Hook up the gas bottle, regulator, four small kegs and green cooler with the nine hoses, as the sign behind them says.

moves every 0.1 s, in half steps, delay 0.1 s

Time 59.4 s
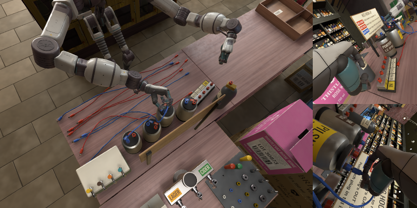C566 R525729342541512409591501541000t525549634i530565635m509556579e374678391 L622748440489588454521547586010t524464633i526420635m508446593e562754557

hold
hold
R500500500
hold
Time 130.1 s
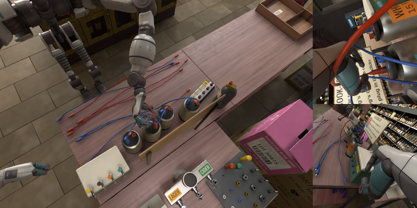C566 R375731258524597505595476519010t524536633i526580635m508554593e276686339 L505728323577524441558513581012t524465633i526418635m509446592e491676482

L441464544t500499500i500501500e500454531
L449464538t500499500i500502500e499462527
L459470529e499470520
L479490517e499482512
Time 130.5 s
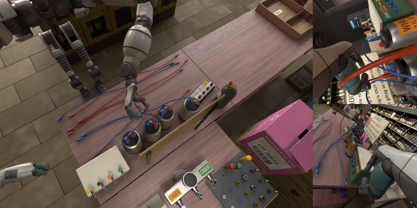C566 R375731258524597505595476519010t524536633i526580635m508554593e276686339 L493721331577524441558513581010t524463633i526419635m509446593e492667488

L495494505
hold
hold
Lt499500500
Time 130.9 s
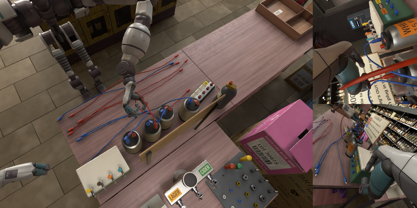C566 R375731258524597505595476519010t524536633i526580635m508554593e276686339 L492720332577525441558513581010t524463633i526420635m509446593e491665489

hold
Lt499501500
hold
L491500502
L481500508
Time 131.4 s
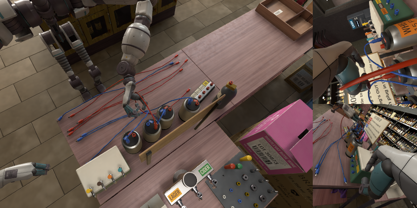C566 R375731258524597505595476519010t524536633i526580635m508554593e276686339 L492720332577525441558513581010t524463633i526420635m509446593e491665489

L461498515
L441498522
L423498525499498504500e493480494
L413496525500494508500
